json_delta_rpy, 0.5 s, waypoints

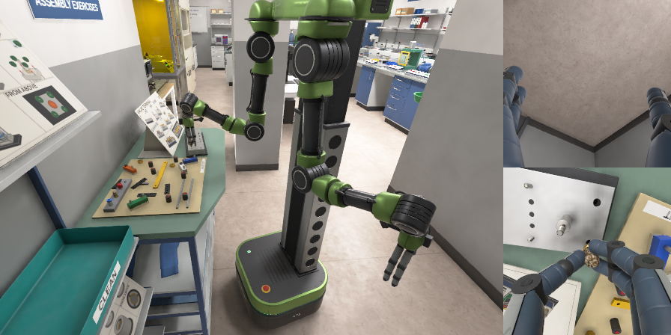R 401 -416 86, -1 4 -100, -16 99 4, 2, tips 0 -9 145, 12 10 146, -12 11 146. L -59 576 50, -4 6 -100, -95 -33 2, 126, tips 0 75 145, 12 -74 147, -12 -74 147. Base. Camera 532 863 649, -31 -80 -51, -94 35 2

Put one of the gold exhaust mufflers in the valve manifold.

{"right": {"position": {"x": -0.1, "y": -0.1, "z": -7.0}, "rotation": {"roll": -0.1, "pitch": -0.1, "yaw": 0.0}, "grip": 0.00, "thumb": {"thumb_x": 0.0, "thumb_y": 10.1, "thumb_z": -4.3}, "index": {"index_x": 0.0, "index_y": -9.2, "index_z": -3.9}, "middle": {"middle_x": 0.0, "middle_y": -11.0, "middle_z": -5.0}}, "left": {"position": {"x": 0.2, "y": 0.7, "z": -0.4}}, "base": {"forward": 0.1, "left": 0.0, "turn_left": 0.0}}
